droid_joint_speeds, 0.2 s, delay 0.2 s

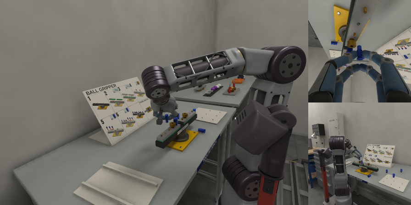R joints -42 -14 113 -44 96 21, 617 48 159, 30 -66 -69, 92 39 3, 8, tips 18 -11 145, 18 12 145, -18 4 142, -18 -5 142. Torso joints 113. Base. Camera 254 590 424, 59 -75 -30, -80 -60 -8

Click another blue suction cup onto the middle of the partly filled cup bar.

[-0.01, 0.01, 0.05, 0.01, -0.02, 0.02, 1.00, 0.000, 0.000, 0.000, 0.000, 0.000, 0.000, 0.000, 0.000, 0.000, 0.000, 0.000, 0.000, 0.000, 0.000, 0.000, 0.00]
